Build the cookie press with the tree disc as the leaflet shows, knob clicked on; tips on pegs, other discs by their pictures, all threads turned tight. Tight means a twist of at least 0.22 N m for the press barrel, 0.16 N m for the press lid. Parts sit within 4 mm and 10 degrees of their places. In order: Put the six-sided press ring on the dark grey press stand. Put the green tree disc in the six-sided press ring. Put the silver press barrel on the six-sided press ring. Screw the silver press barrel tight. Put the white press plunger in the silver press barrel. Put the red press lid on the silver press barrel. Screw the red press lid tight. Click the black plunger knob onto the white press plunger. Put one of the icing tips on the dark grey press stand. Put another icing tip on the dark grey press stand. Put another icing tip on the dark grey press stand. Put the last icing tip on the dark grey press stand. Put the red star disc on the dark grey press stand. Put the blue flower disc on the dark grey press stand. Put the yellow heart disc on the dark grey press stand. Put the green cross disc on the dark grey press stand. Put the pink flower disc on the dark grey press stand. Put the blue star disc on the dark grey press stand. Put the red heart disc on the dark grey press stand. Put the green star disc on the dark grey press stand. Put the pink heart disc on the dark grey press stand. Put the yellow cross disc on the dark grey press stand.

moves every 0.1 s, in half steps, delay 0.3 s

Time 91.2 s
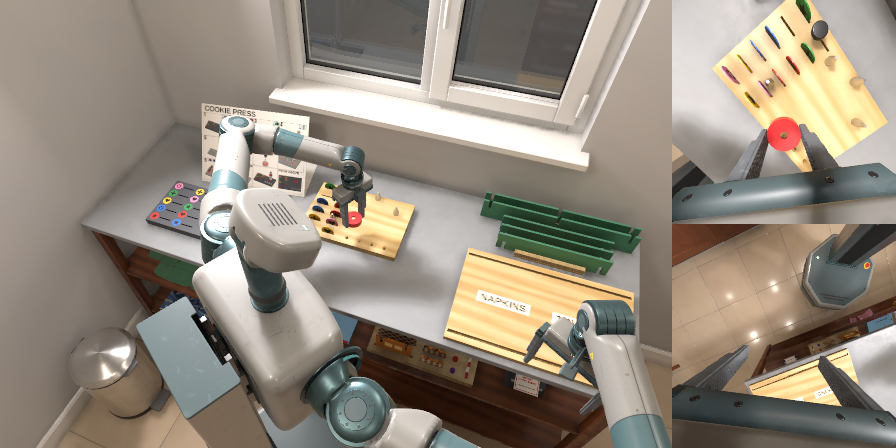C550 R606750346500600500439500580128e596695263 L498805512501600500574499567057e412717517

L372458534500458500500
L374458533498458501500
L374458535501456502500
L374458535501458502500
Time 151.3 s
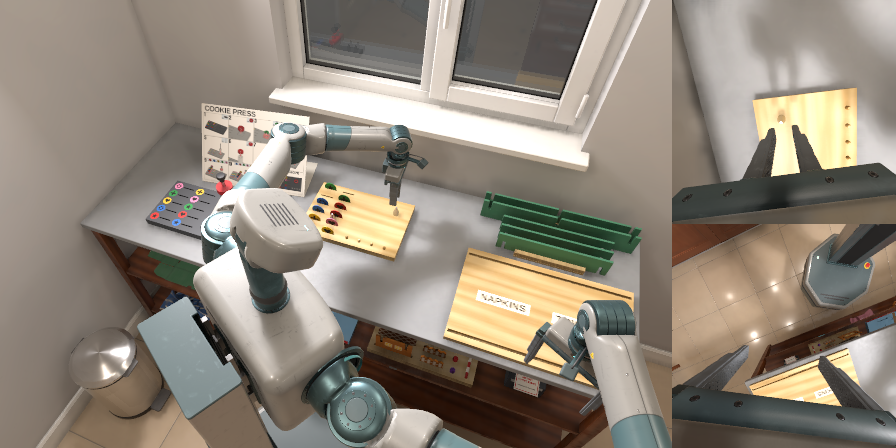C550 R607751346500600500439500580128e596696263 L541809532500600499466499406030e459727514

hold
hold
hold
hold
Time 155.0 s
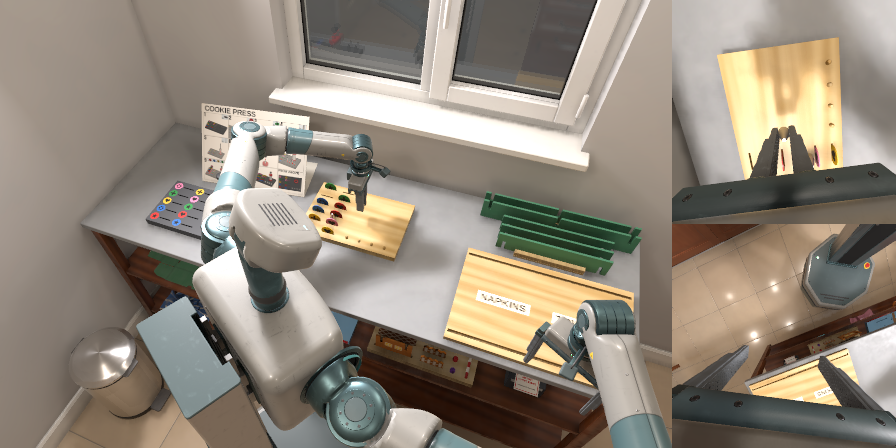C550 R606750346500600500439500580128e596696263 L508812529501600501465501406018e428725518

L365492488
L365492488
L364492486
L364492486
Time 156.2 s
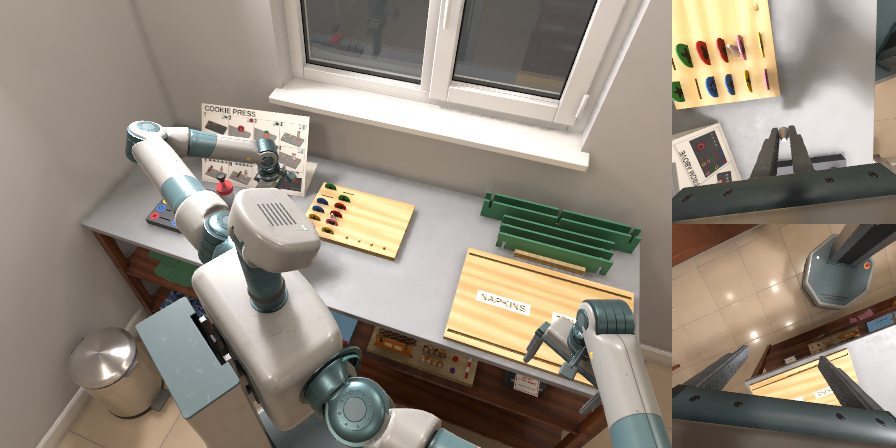C550 R606750347500600500439500580128e596695263 L432808523500600500465500406018e361704493

L364492486
L364492486501502502500e441460418
L364492486
L366494487
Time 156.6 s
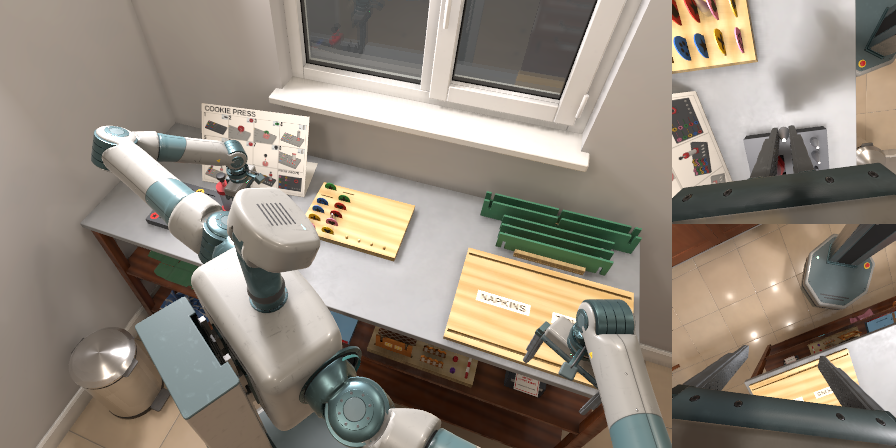C550 R606750347500600500439500580128e596695263 L411807521500600500465500406018e351698482

L382510488
L402532490e481492467
L438550494e493512492
L469556497
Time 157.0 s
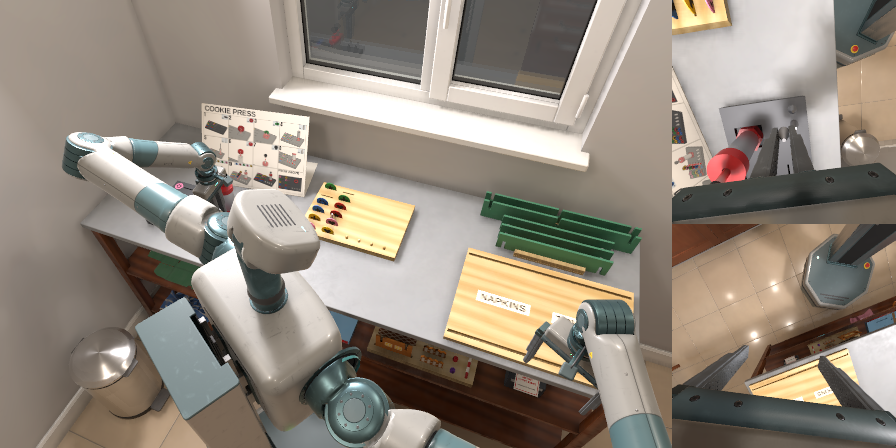C550 R606750347500600500439500580128e596696263 L387806518500600500464500407018e341691468

L489540498
hold
L497502499
L499498498
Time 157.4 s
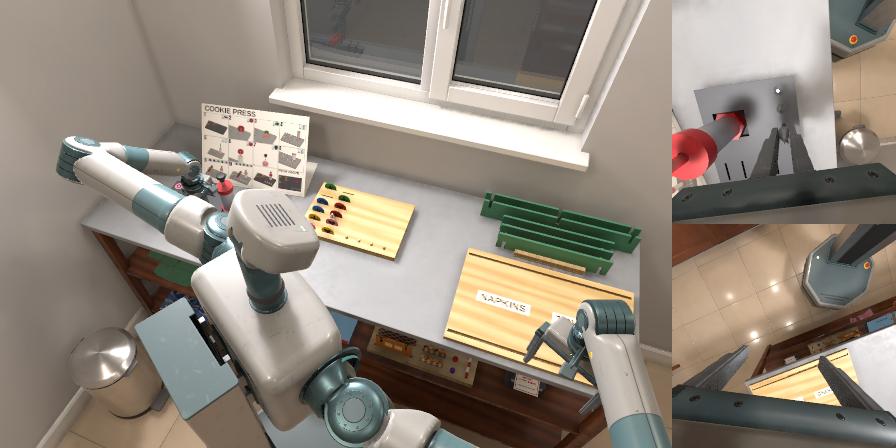C550 R606750347500600500439500580128e596696263 L377815518500600500464500407018e339691465

hold
hold
hold
hold
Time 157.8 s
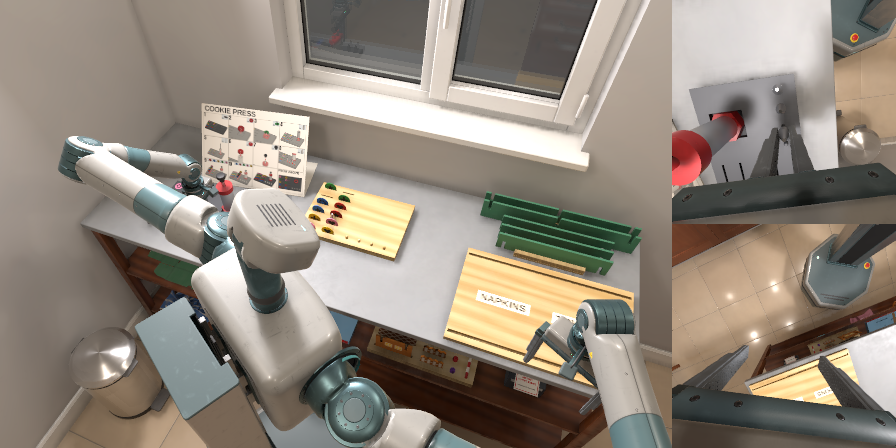C550 R606750347500600500439500579128e596696263 L377816518499600500464500407018e340692466

L501498497
hold
hold
hold
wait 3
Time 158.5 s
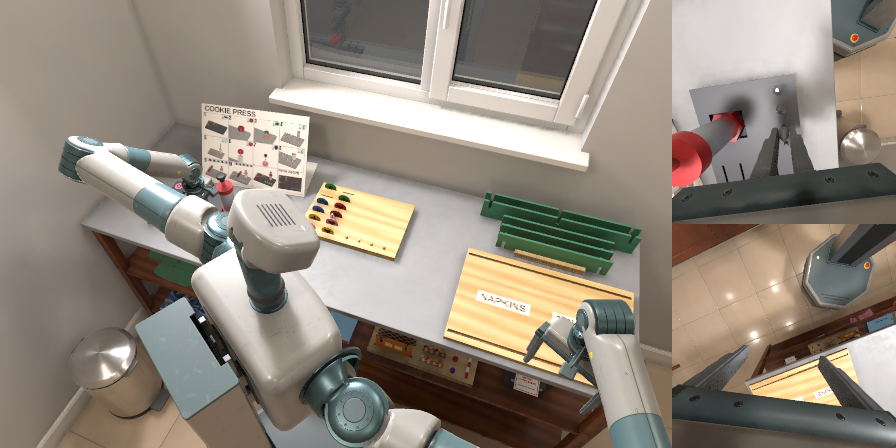C550 R606750347500600500439500580128e596696263 L377816518499600500464500407018e340692466

L500510500
L500522500501500497500
L500528500
L499526498
L499522498500500500500
L499520498
L499512498
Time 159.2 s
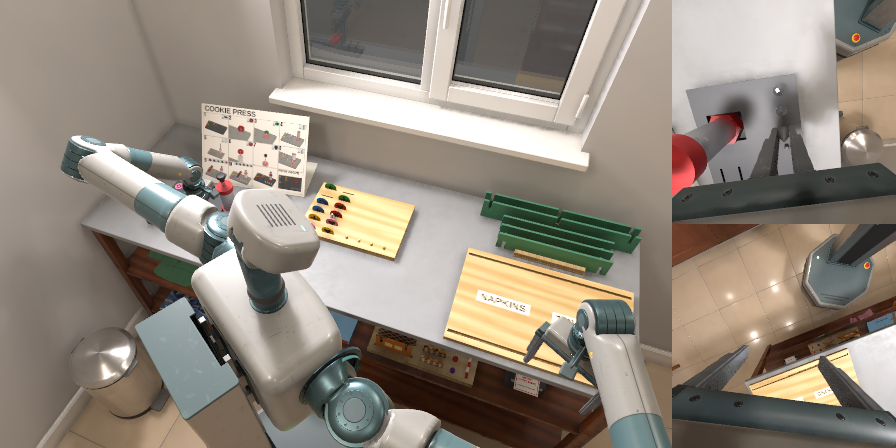C550 R606750347500600500439500580128e596696263 L377819518500600500464500407018e340693468

L499506498
hold
hold
L499500498500500500512
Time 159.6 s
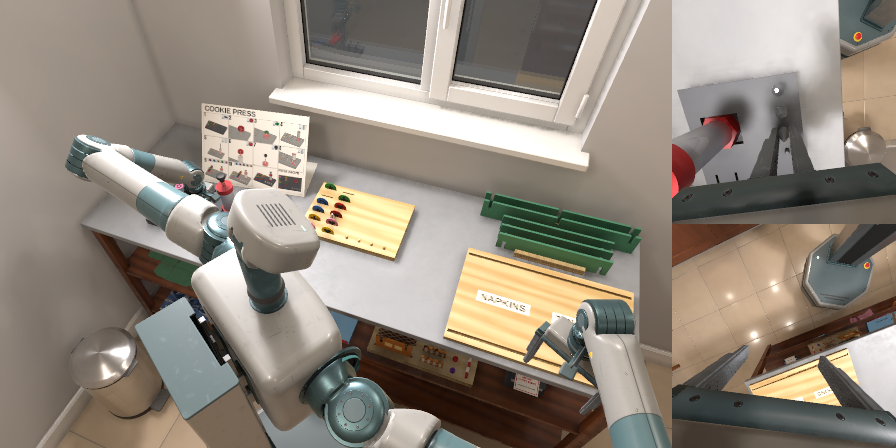C550 R606750347500600500439500580128e596696263 L377823518500600500464500407018e342695470

hold
hold
hold
hold
hold
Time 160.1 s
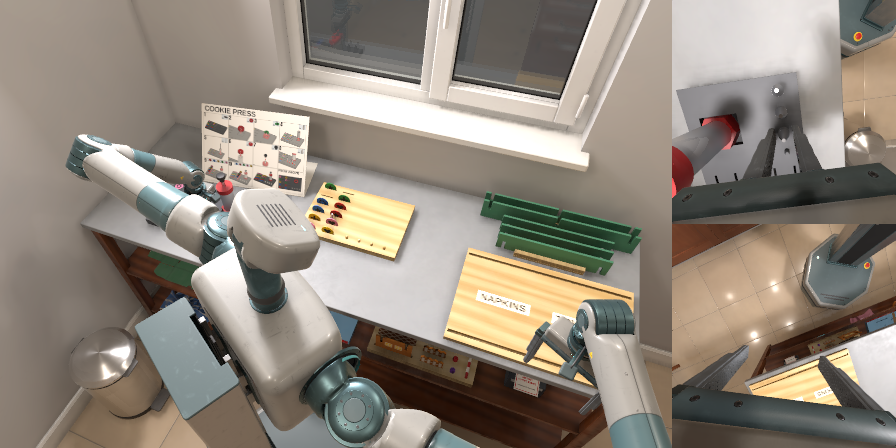C550 R606750347500600500439500580128e596696263 L377824518500600500464500407030e342695470

L499466498
L504434499e480482465
L519406499500508500500
L541400501500516500500
L570424503500530500500
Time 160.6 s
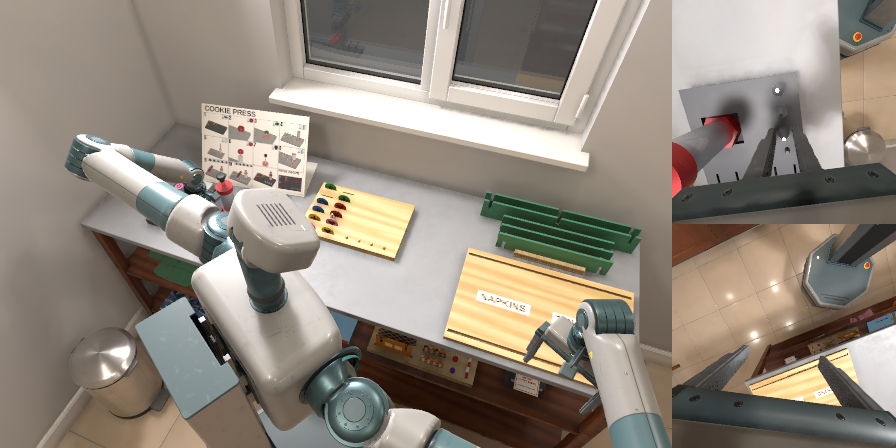C550 R606750347500600500439500579128e596695263 L377819518500600500464500407030e340693468

L596456506500540500500
L614484508500546500500e532522556
L617494509500546500500e537532563
L616496507500546500500
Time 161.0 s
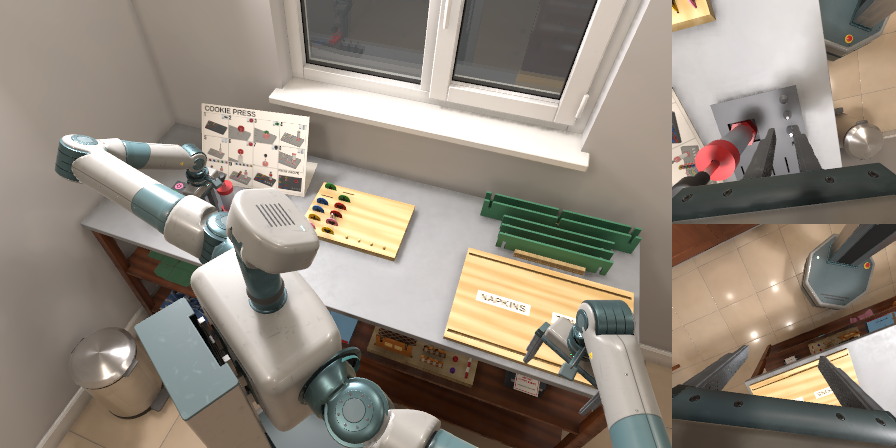C550 R606750346500600500439500580128e596695263 L388805519500600500450500413030e340690467

L616494507500548500500
L618494506500548500500
L618496506499548498500
L618496506499546498500
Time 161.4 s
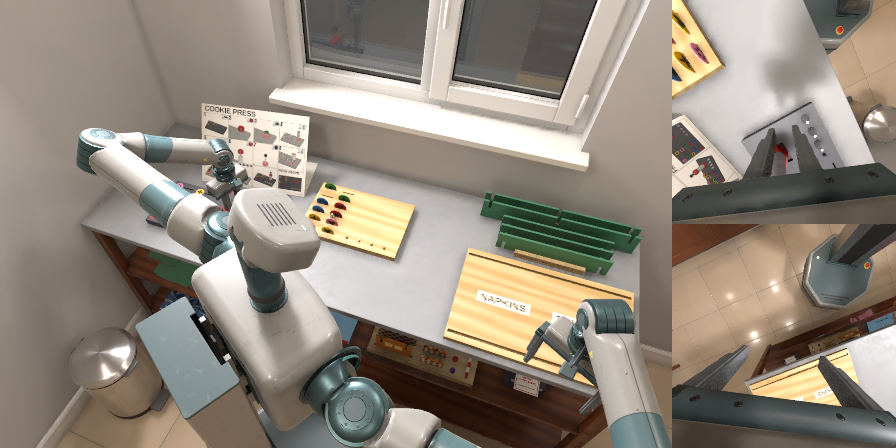C550 R606750347500600500439500579128e596695263 L406804520500600500430500429030e345694475

L616496507500546500500
L616494507500546500500
L617494509502548499500
L617494509502548499500
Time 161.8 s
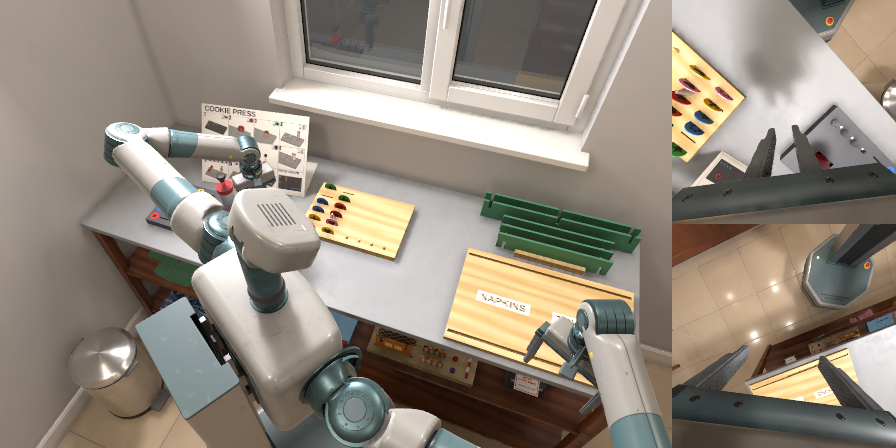C550 R606750347500600500439500579128e596695263 L430804522500600500411500455030e359702491

L618494506502548499500
L618494506499546498500
L616496507499546498500
L616496507500546500500e602532549
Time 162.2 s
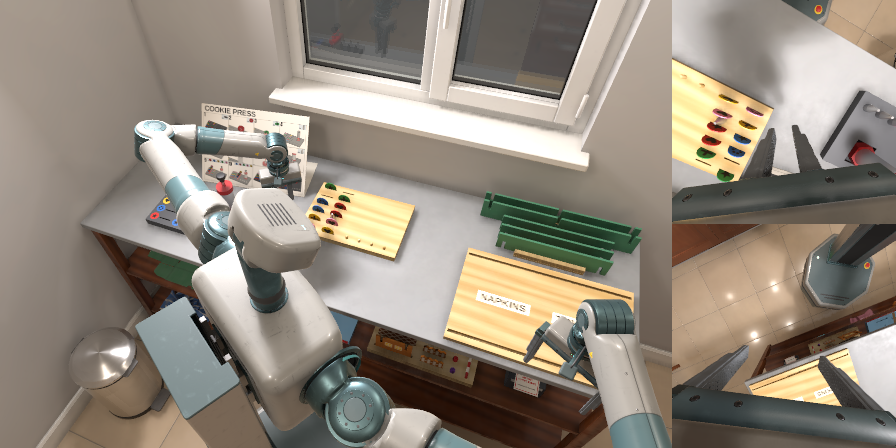C550 R606750347500600500439500580128e596695263 L451803524500600500401500484030e373710502

L614498506502546499500
L605512507502542499500
L589532504502536499500
L559552503500524500500
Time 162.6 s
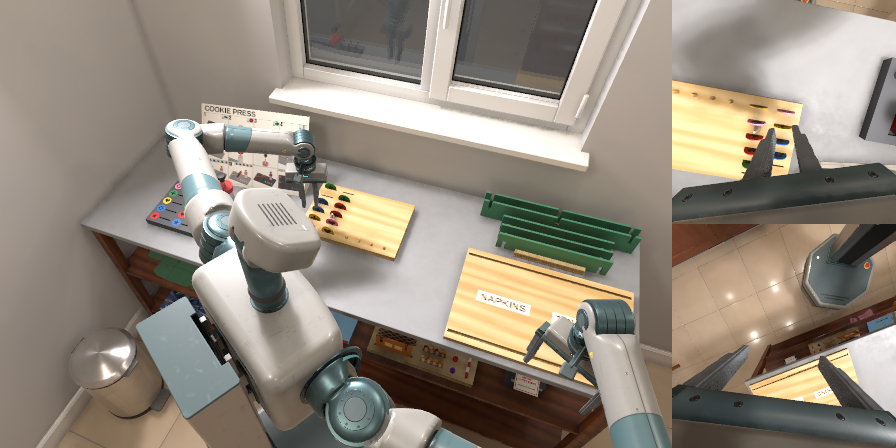C550 R606750347500600500439500580128e596695263 L472803525500600500401500512030e390716511

L529558502500514500500
L508540499
L499518498
hold
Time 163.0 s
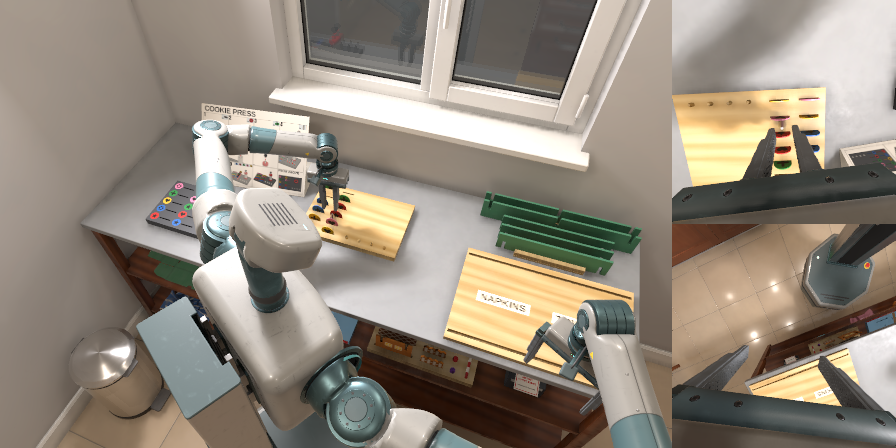C550 R606751347500600500439500580128e596695263 L484809526500600499404500529030e402720514

hold
hold
hold
hold
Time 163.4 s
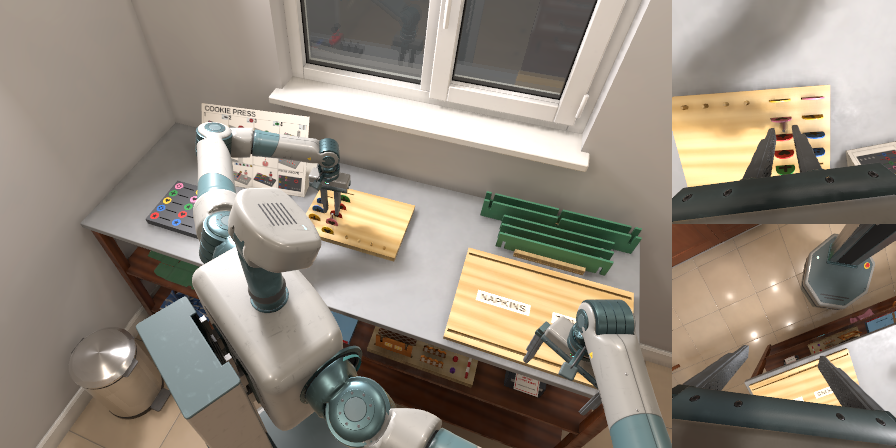C550 R606750346500600500439500580128e596695263 L485813526500600499405500530030e404722514

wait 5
L499522498
L499546498502500499500
L499560498
L500558500
L500538500
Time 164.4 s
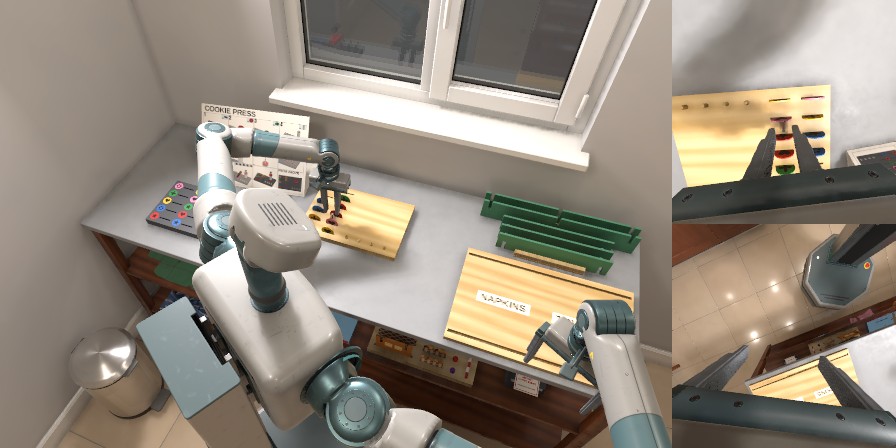C550 R606750346500600500439500580128e596695263 L485814526500600500405500530030e404723514

hold
hold
hold
L499498498500500500470
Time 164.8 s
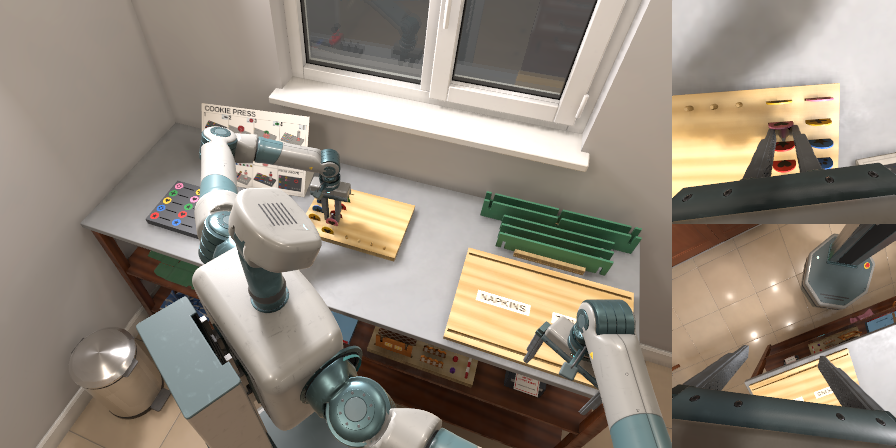C550 R606750347500600500439500580128e596695263 L485824526500600500405500530030e406727514

hold
hold
hold
hold
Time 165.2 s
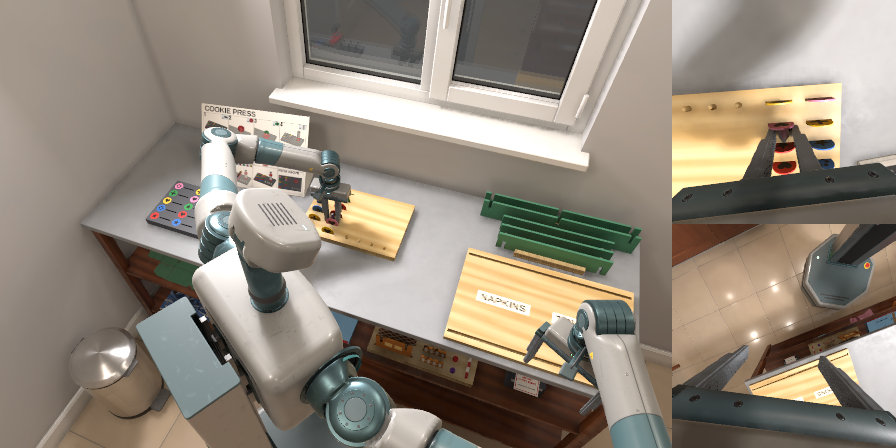C550 R606750346500600500439500580128e596695263 L485824526500600500405500530019e406727514

hold
L493468498500498500500
L482442498500496500500
L450430498499488498500
L411440496500482500500
L382460494500474500500
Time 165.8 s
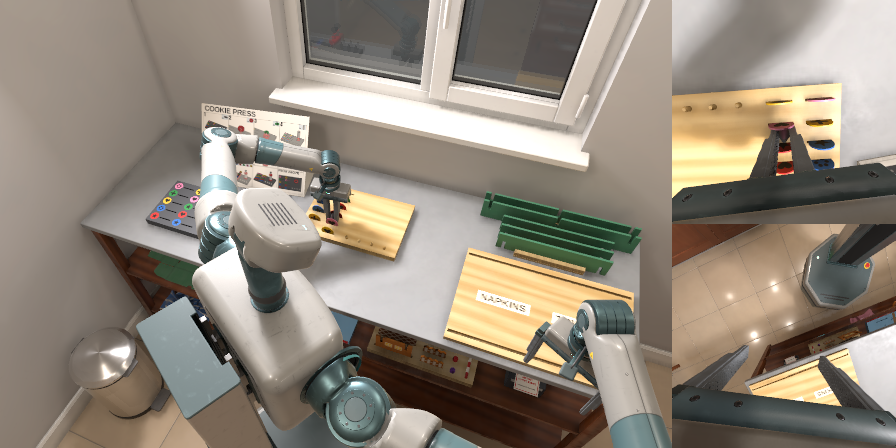C550 R606750347500600500439500580128e596695263 L485822526500600500404500529019e404725514

L369476493500472500500
L364486492498470501500
L364488492498470501500
L364490492498470501500
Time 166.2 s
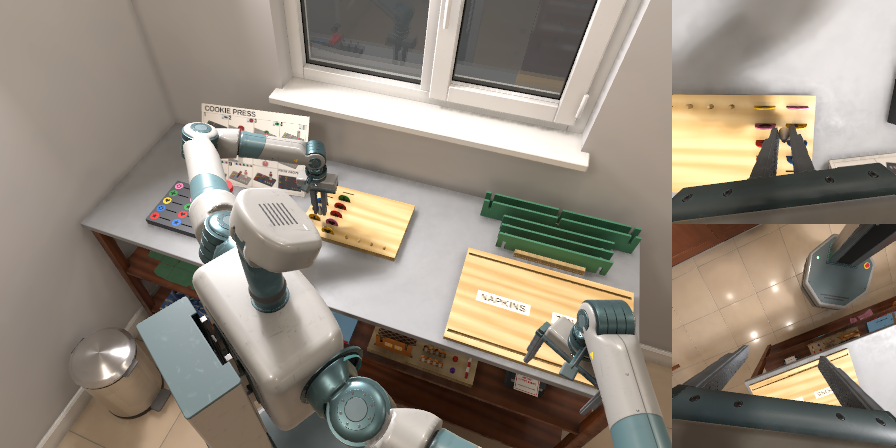C550 R606750346500600500439500579128e596695263 L472813526500600501402500520019e392719511

L365490494500470500500
L364488492500470500500e411448436
L364488492500470500500e415452430
L364488492500470500500
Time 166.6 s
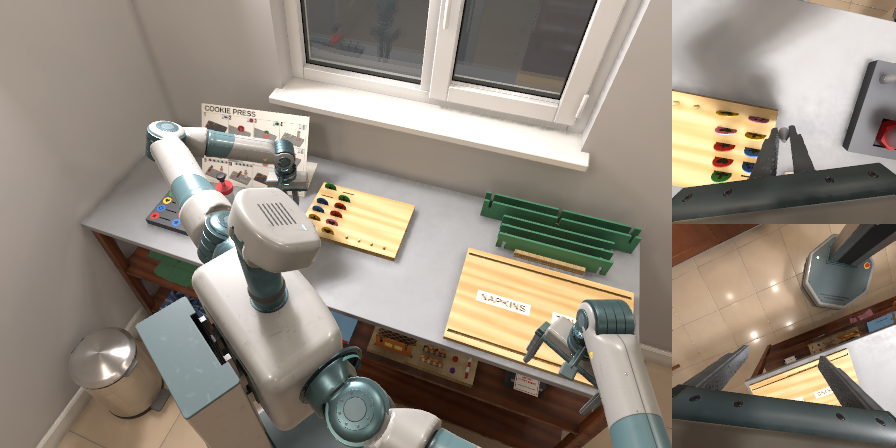C550 R606750347500600500439500580128e596695263 L448811525500600500400500502019e373710502

L364488492498470501500
L364488492499470503500
L365490494501470502500e446456431
L367488493501472502500e446458426
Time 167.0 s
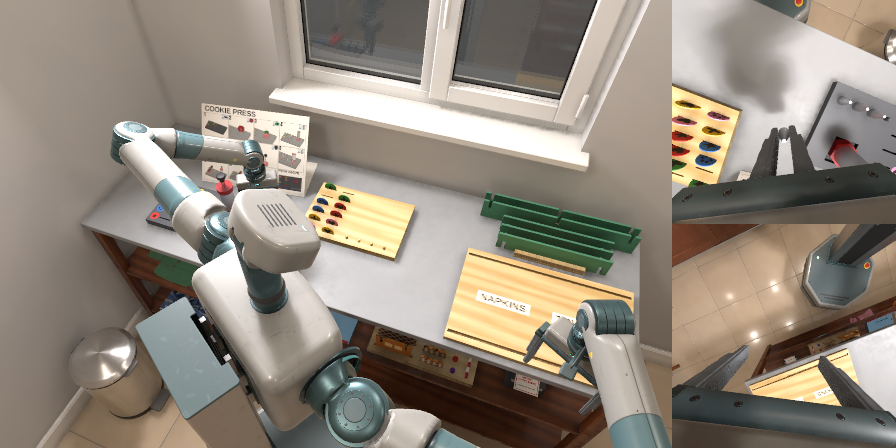C550 R606750347500600500439500580128e596696263 L424809524501600501401501483019e357701489

L364488492500470500500e454464430
L364488492500470500500e459468432
L367492493500470500500e466472438
L382510494501474502500e473486452
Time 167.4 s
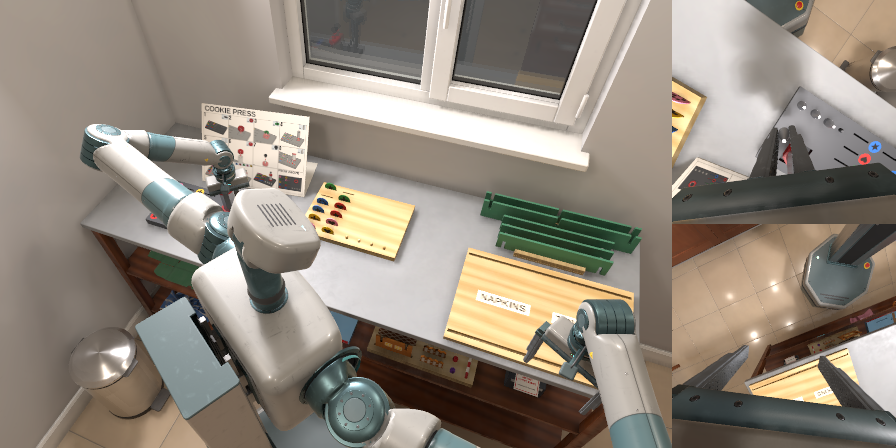C550 R606750347500600500439500580128e596695263 L400807523500600500406500465019e347692476

L402530495501480502500
L437548496501486502500
L467554498
L489540498
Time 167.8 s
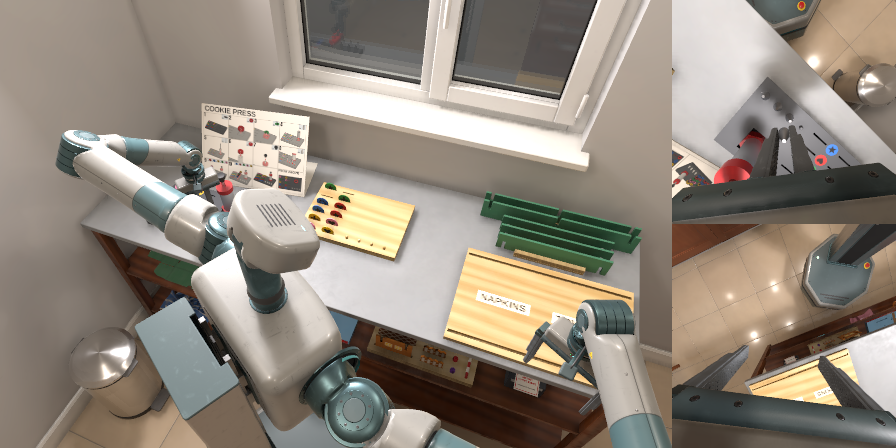C550 R606750346500600500439500580128e596695263 L374808521500600500415500448019e339688464

hold
hold
hold
hold
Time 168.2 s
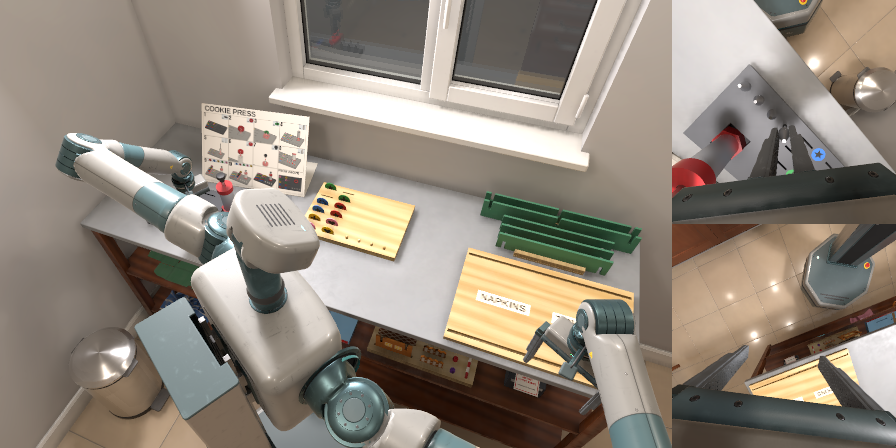C550 R606750347500600500439500580128e596695263 L369816521500600500417500444019e340690466

hold
hold
hold
hold
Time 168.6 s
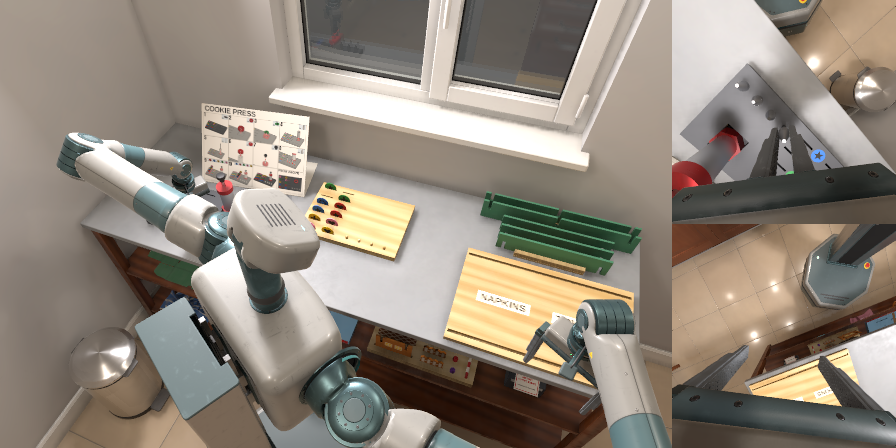C550 R606750347500600500439500580128e596695263 L368816521499600500417500444019e340690466

hold
L499510498501500497500
L499522498
L499528498
L499528498
L499524498
L499520498
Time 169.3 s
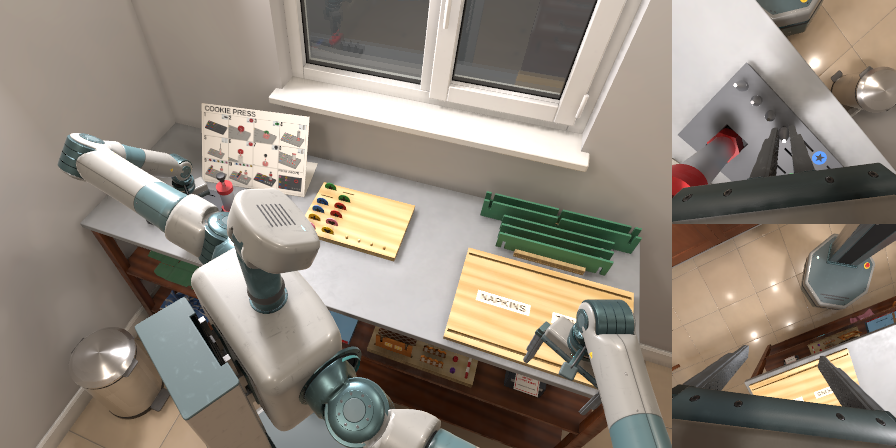C550 R606750347500600500439500580128e596695263 L368819521501600501417501444019e341691468

L499512498
L499506498
hold
hold
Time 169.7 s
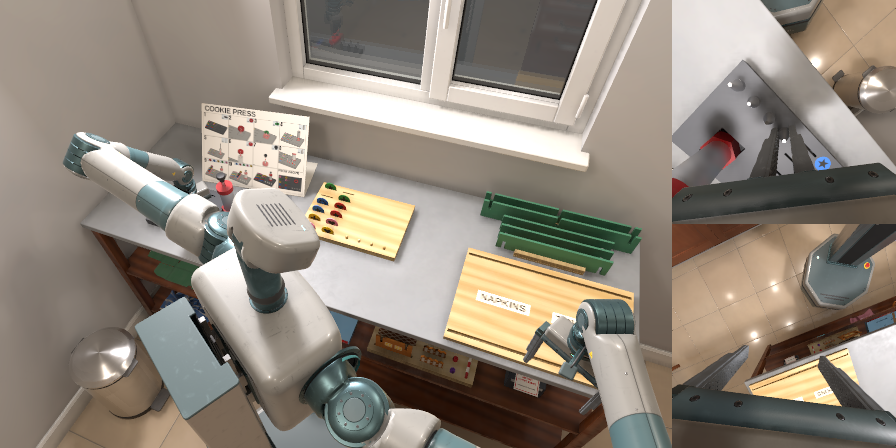C550 R606750347500600500439500580128e596695263 L368823521501600501417501444019e342692470

L499500498500500500511
hold
hold
hold
hold
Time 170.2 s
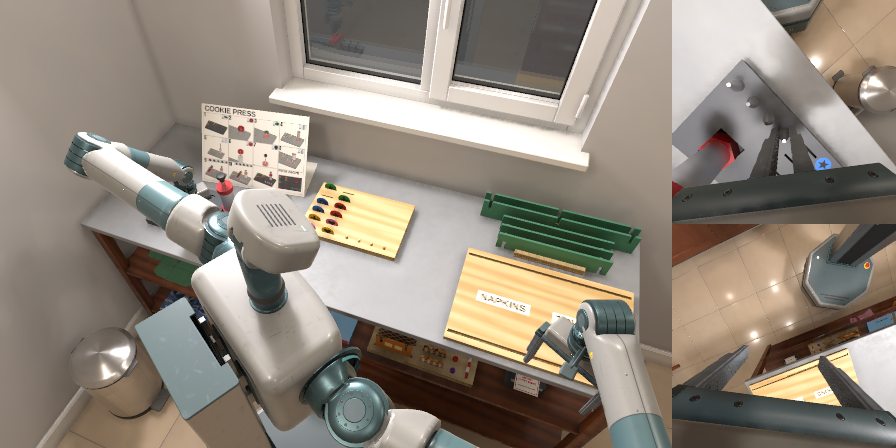C550 R606750347500600500439500580128e596695263 L368824521500600501417501444030e342693470

hold
L499468498e488492479
L502438499
L517408500500498500500
L539400500500496500500
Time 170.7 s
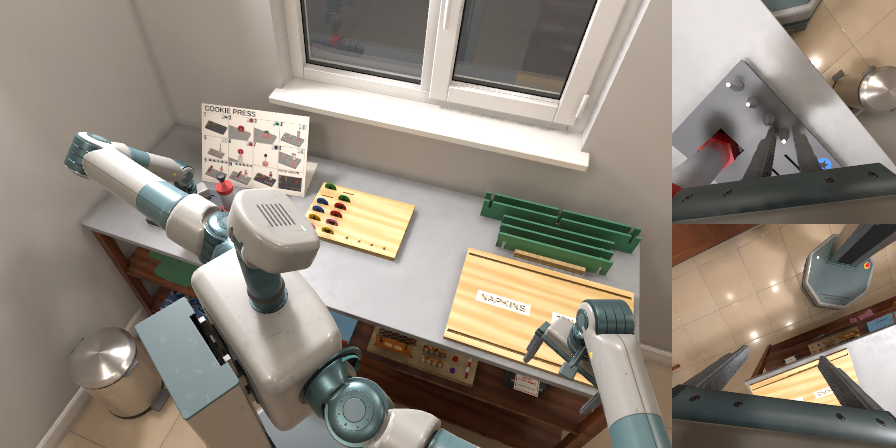C550 R606750347500600500439500580128e596695263 L368824521500600501417501444030e342693470

L574422504500490500500
L605456507499486498497e517502528
L626482510497482499500e529522553
L633494511499480498500e534532562
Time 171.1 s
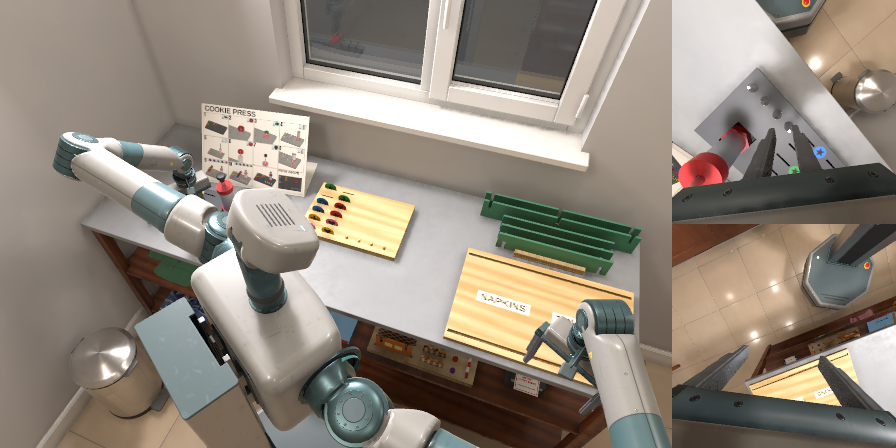C550 R606750346500600500439500580128e596695263 L374807522500600501419501442030e340686464

L632496509500480500500e541534568
L632498509500482500500e549538573
L634496509500482500500e551544572
L634496509500482500497
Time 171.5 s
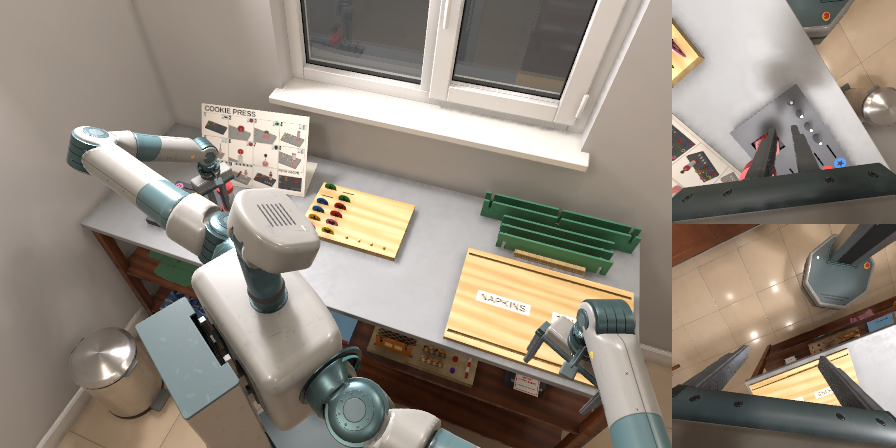C550 R606750347500600500439500579128e596695263 L397805524500600500426500433027e345691474

L634496509500480500500
L632498509499480498500
L632496509501480497500
L632496509502482499497
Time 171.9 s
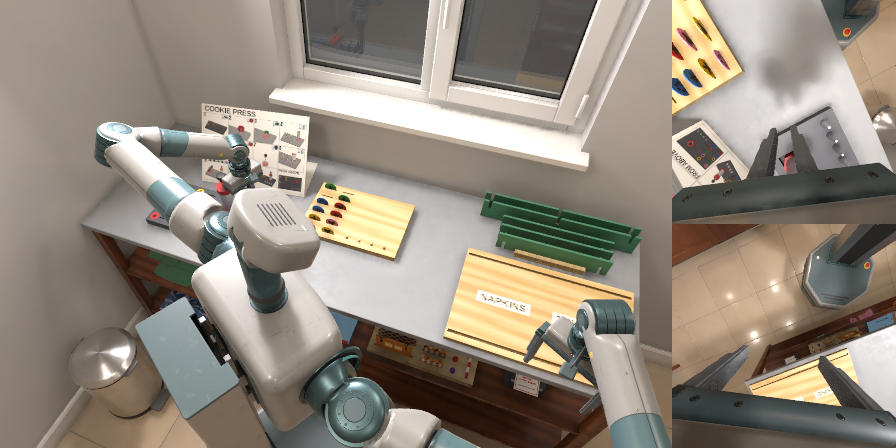C550 R606750347500600500439500579128e596695263 L418804526500600500433500425024e352697484

L634496509502482499500
L634496509500482500500
L632496509500482500500
L632496509500480500500
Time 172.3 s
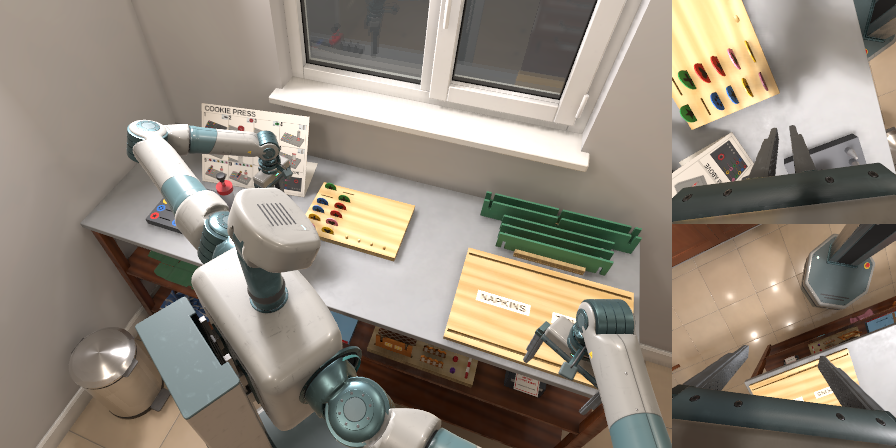C550 R606750347500600500439500580128e596695263 L442804528500600500443500418021e366705497

L632496509502480499500
L630500508502482499497e613536543
L614516508502484499500
L593536507502488499500
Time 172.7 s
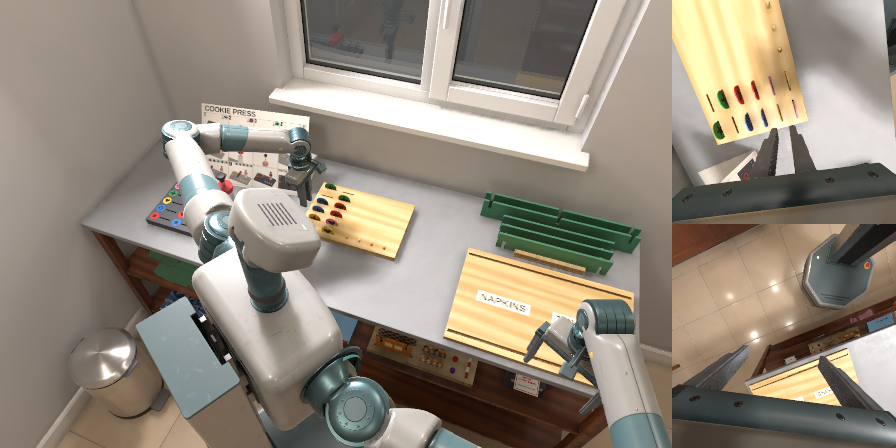C550 R606750347500600500439500580128e596695263 L466804530500600500453500412021e384715508

L557552504500492500500
L529556502
L508540499501498497500
hold
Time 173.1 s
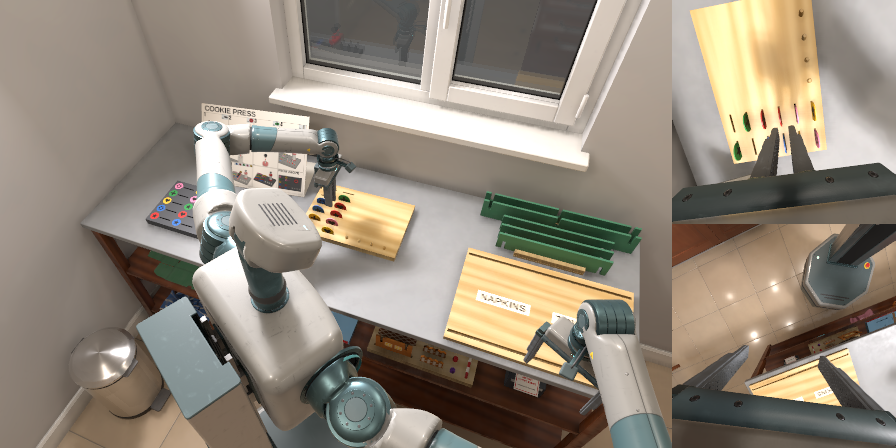C550 R606751347500600500439500580128e596695263 L487809531499600500462500407018e405723515

hold
hold
hold
hold
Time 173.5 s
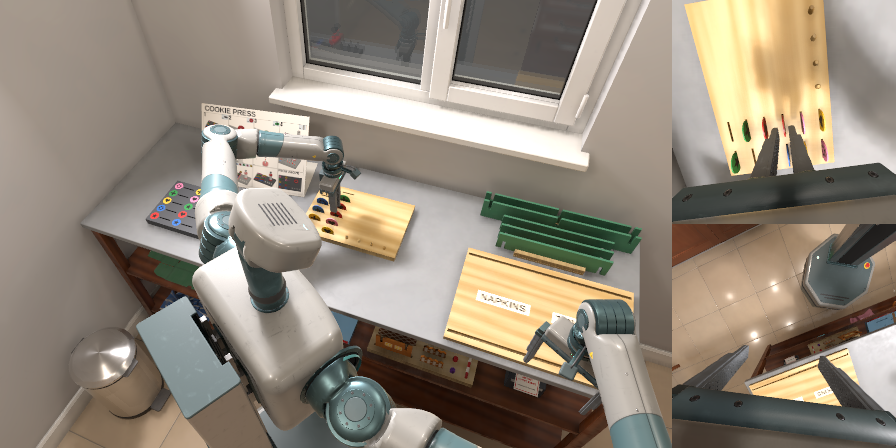C550 R606750346500600500439500580128e596695263 L488815532500600500463500407018e407725515

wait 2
L499514498
L501530497
L501542497
L500538500
